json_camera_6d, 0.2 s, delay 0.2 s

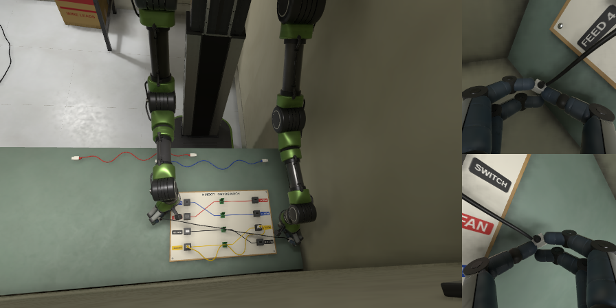R -292 256 1074, -50 69 53, -57 21 -80, 2, tips 0 -11 129, 12 14 131, -12 1 127. L 252 359 1138, 17 80 58, -58 -39 71, 2, tips 0 12 130, 12 -14 131, -12 0 127. Base. Camera 1162, 18 -41 -89
{"right": {"position": [-0.292, 0.256, 1.074], "rotation": [0.656, 0.698, -0.286, -0.567, 0.206, -0.797], "gripper": 0.002, "thumb": [0.000, -0.011, 0.129], "index": [0.012, 0.014, 0.131], "middle": [-0.012, 0.001, 0.127]}, "left": {"position": [0.252, 0.359, 1.138], "rotation": [-0.797, 0.460, -0.392, -0.579, -0.393, 0.714], "gripper": 0.002, "thumb": [0.000, 0.012, 0.130], "index": [0.012, -0.014, 0.131], "middle": [-0.012, 0.000, 0.127]}, "base": [0.000, 0.000, 0.000]}

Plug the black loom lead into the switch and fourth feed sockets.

{"right": {"position": [-0.298, 0.267, 1.098], "rotation": [0.657, 0.698, -0.286, -0.567, 0.207, -0.797], "gripper": 0.000, "thumb": [0.000, 0.002, 0.122], "index": [0.012, -0.004, 0.119], "middle": [-0.012, -0.004, 0.124]}, "left": {"position": [0.247, 0.370, 1.163], "rotation": [-0.796, 0.458, -0.396, -0.581, -0.395, 0.712], "gripper": 0.000, "thumb": [0.000, -0.002, 0.120], "index": [0.012, 0.005, 0.118], "middle": [-0.012, 0.006, 0.123]}, "base": [0.000, 0.000, 0.000]}
